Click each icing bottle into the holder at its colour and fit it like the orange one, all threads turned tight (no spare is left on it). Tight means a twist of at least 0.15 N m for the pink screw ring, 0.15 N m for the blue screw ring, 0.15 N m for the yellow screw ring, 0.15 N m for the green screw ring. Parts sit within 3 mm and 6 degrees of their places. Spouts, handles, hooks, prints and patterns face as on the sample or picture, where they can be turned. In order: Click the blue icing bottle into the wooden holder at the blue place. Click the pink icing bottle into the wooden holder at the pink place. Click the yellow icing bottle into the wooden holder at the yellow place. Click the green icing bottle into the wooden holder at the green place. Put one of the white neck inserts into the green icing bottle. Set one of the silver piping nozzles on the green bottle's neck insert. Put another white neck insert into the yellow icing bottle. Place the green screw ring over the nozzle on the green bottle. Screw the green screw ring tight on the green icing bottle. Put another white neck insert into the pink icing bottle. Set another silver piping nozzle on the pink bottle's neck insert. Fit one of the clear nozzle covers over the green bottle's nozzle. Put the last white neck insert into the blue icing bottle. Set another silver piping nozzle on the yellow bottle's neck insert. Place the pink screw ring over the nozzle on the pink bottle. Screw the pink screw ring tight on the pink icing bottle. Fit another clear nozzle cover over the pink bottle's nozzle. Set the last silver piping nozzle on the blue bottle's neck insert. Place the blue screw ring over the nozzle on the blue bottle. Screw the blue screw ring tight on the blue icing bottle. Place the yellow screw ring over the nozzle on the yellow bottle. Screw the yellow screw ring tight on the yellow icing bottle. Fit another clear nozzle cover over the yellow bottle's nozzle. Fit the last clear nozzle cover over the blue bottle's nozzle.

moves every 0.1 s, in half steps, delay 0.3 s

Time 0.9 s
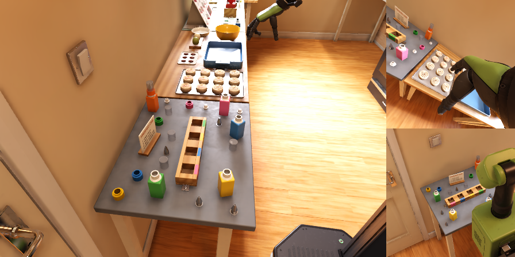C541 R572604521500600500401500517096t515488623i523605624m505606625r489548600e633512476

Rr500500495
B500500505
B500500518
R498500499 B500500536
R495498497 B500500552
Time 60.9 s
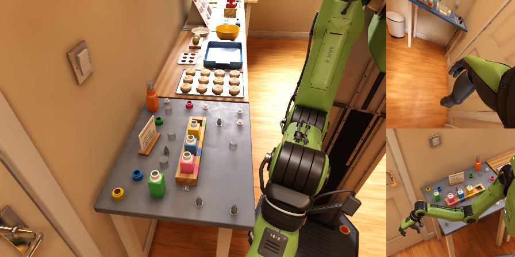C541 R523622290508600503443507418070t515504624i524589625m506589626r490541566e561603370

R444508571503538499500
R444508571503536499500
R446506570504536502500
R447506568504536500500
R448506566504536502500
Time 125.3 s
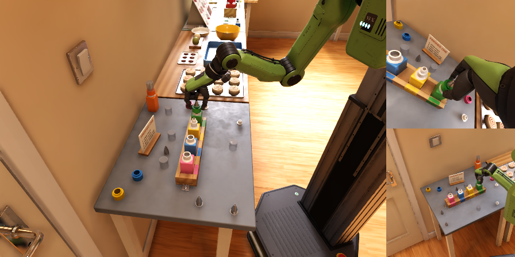C541 R497635438500600500401500513018t518522625i515566626m506544570r490542562e585614461

R500500500t487501500i512499500
Rt483506500i516495500
Rt486508500i514493500
Rt495510500i504491499
Rt506514499i495486497
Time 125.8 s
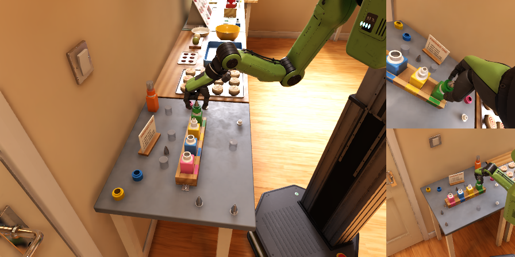C541 R497635438500600500401500513023t507519625i524569626m506544570r490542562e585614461

Rt513518498i491483495
Rt515512499
Rt515512499i492486495
Rt515512498i491486494
Rt515513497
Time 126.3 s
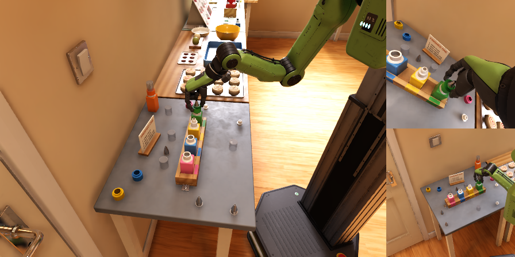C541 R497635438500600500401500513008t500529625i531560626m506544570r490542562e585614461

Rt515515496i492485493
Rt515517495i493484493
Rt514518495i494483494
Rt512520494i496482494
Rt510521494
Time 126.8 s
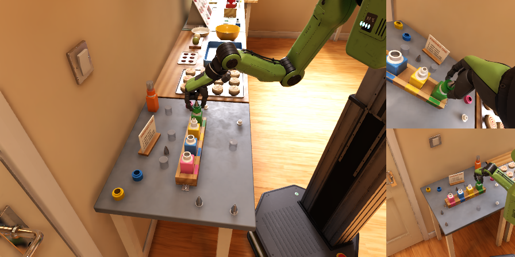C541 R497635438500600500401500513015t506524625i525564626m506544570r490542562e585614461

Rt504500499i498500499
Rt501497500i499503500
Rt500496500i499504500
Rt497497500i502503500
Rt490500500i509500500
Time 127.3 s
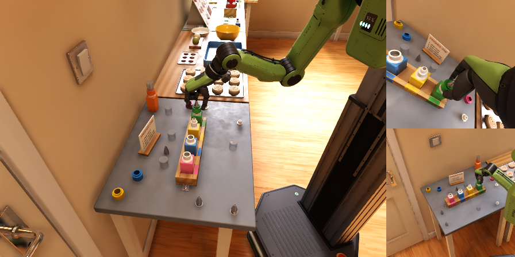C541 R497636438500600500401500513019t517522625i515567626m506544570r490542562e585614461

Rt484504500i515496500
Rt483508500i515493500
Rt491509499i508492499
Rt502513499i498488498
Rt511516498i492484495
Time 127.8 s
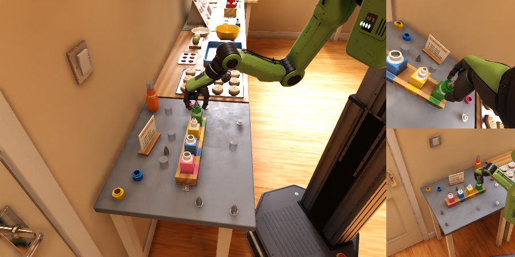C541 R497635438500600500401500513021t503521625i527568626m506544570r490542562e585614461

Rt513517498i491483494
Rt515512499i492486495
Rt515512499
Rt516512498i492486494
Rt515514497i492485494
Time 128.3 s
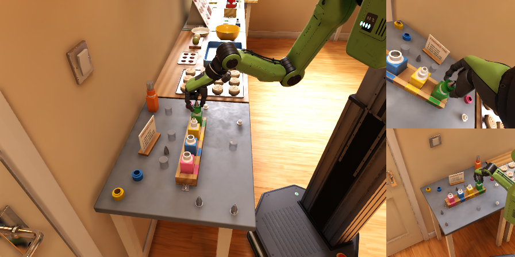C541 R497635438500600500401500513008t500529624i530560625m506544570r490542562e585614461

Rt515515495i492485493
Rt515517495i493484493
Rt514519495i495483494
Ri497482494
Rt509521494
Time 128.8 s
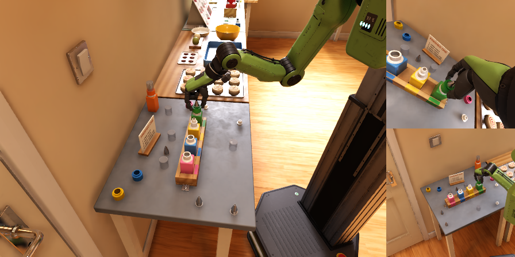C541 R497635438500600500401500513016t508524625i522565626m506544570r490542562e585614461

Rt503499499i498502500
Rt501496499i499504500
Rt499496500i500504500
Rt493498500i506502500
Rt486502500i513498500
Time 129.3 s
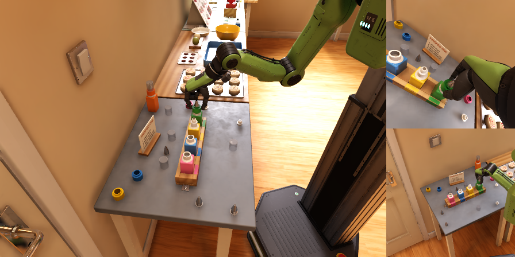C541 R497636438500600500401500513020t516521625i515568626m506544570r490542562e585614461

Rt483507500i516494500
Rt488509500i512492500
Rt498511500i503490499
Rt508515499i494485496
Rt513517498i491483494
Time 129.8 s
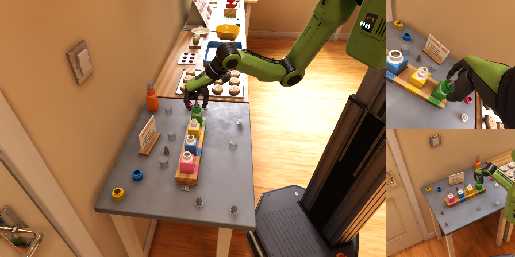C541 R497635438500600500401500513018t500522625i530567626m506544570r490542562e585614461

Rt515512499i492486495
hold
Rt515512498i492486494
Rt515513497i491486494
Rt515515496
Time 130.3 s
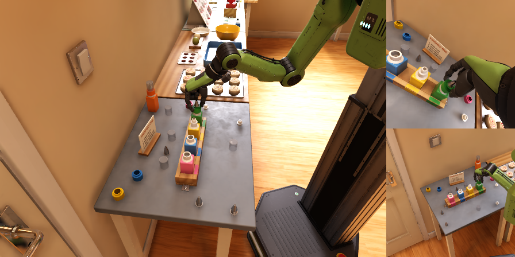C541 R497635438500600500401500513009t501529625i530560625m506544570r490542562e585614461

Rt515516495i492485493
Rt514518494i494483493
Ri495483494
Rt510520494
Rt503500500i498501500
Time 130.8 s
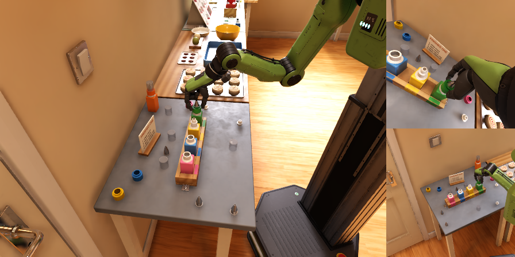C541 R497636438500600500401500513016t510523625i521565626m506544570r490542562e585614461

Rt501497500i500504500
Rt500496500i500504500
Rt495497500i503503500
Rt488500500i510500500
R500502500t483505500i515495500
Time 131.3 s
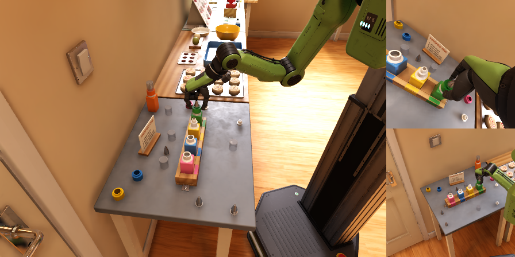C541 R497636438500600500401500513020t517521625i515568626m506544570r490542562e585614461

Rt485508500i515492500
R500500500t493509500i506491499
Rt504513499i497487497
Rt512517498i491483495
Rt516513499
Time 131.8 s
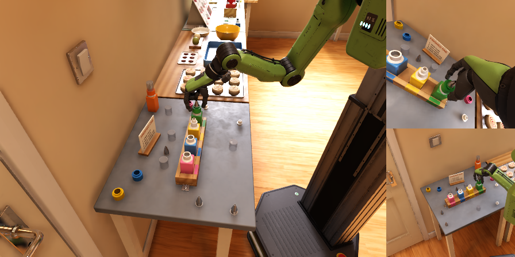C541 R497636438500600500401500513015t498524625i532564626m506544570r490542562e585614461

Rt515512499i492486495
Rt515512498
Rt514513497i491486494
Rt514515496i491486493
Rt515516495i492485493
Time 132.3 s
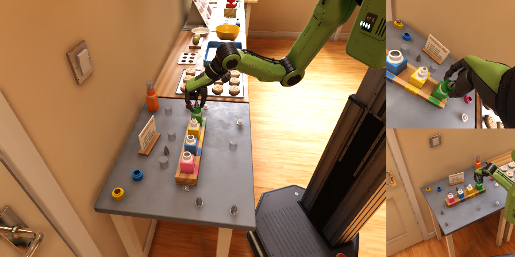C541 R497636438500600500401500513010t502527625i530561626m506544570r490542562e585614461

Rt514518495i494484494
Ri496483494
Rt510520494
Rt503501499i497501500
Rt501498499i498503500
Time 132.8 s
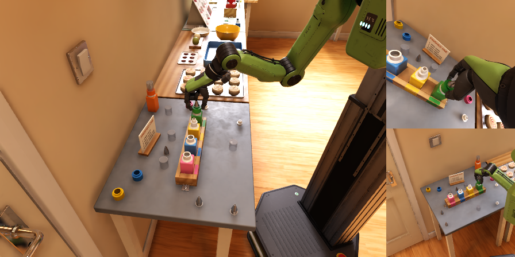C541 R497636438500600500401500513017t513522625i519565626m506544570r490542562e585614461

Rt501496500i499505500
Rt499497500i501503500
Rt491499500i507501500
Rt485503500i514497500
Rt483507500i516493500
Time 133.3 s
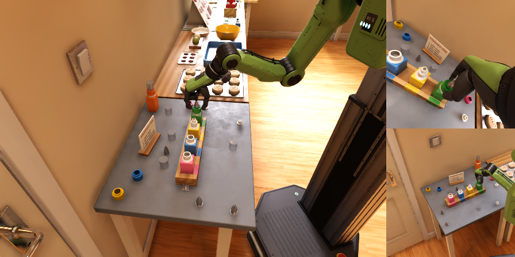C541 R497636438500600500401500513022t516520624i515569626m506544570r490542562e585614461

Rt489509500i510492499
Rt500512500i501489498
Rt510516499i493485496
Rt513518498i490483495
Rt515512499i491486495
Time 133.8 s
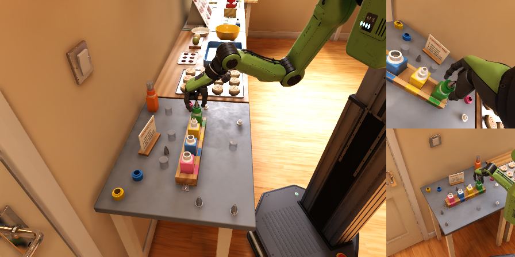C541 R497635438500600500401500513015t498524625i532564626m506544570r490542562e585614461

hold
Rt515513497i492486494
Rt515515496
Rt515516495i493485493
Rt514518495i494484493
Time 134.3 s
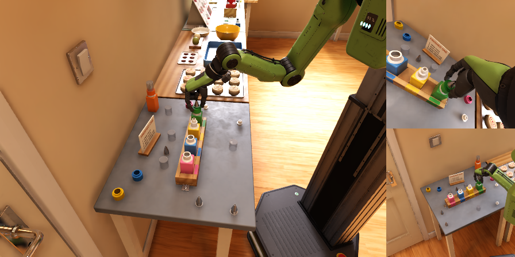C541 R497635438500600500401500513011t502526625i529561626m506544570r490542562e585614461

Rt513519495i494483494
Rt511520494
Rt509521494i498482494
Rt502499500i498502500
Rt501496500i499504500
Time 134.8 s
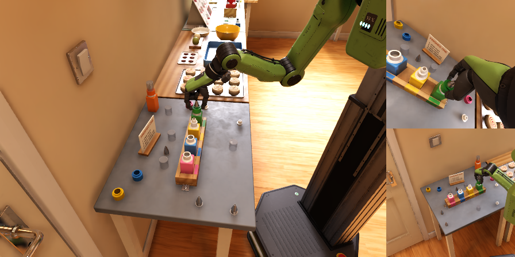C541 R497636438500600500401500513017t513523625i518565626m506544570r490542562e585614461

Rt499496500i499505500
Rt494498500i505502500
Rt487501500i512499500
Rt483505500i516494500
Rt485507499i513493499
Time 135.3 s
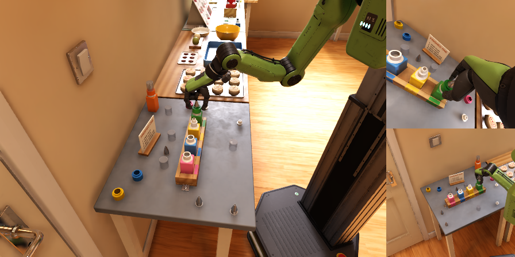C541 R497636438500600500401500513023t516519625i515570626m506544570r490542562e585614461

Rt495510500i504491499
Rt506515499i495487497
Rt513518498i491483495
Rt516513499
R500500500i492486495
